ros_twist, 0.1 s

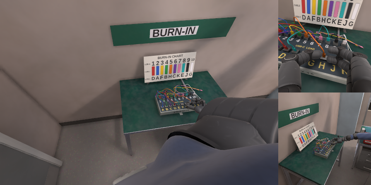R 378 -767 81, 87 -25 -44, -27 -96 1, 13, tips 0 -18 159, 15 17 160, -15 17 160. Base. Head -35 50. Camera 112 -53 954, 53 -36 -77, -57 -82 0

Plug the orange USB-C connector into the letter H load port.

twist: {linear: {x: -0.013, y: -0.003, z: 0.040}, angular: {x: 0.00, y: 0.00, z: 0.00}}
gripper: {position: 0.013}
thumb: {thumb_x: 0.000, thumb_y: 0.000, thumb_z: 0.000}
index: {index_x: 0.000, index_y: 0.000, index_z: 0.000}
middle: {middle_x: 0.000, middle_y: 0.000, middle_z: 0.000}
cmd_vel: {linear: {x: 0.000, y: 0.000}, angular: {z: 0.00}}
head: {pan: 0.00, tilt: 0.00}
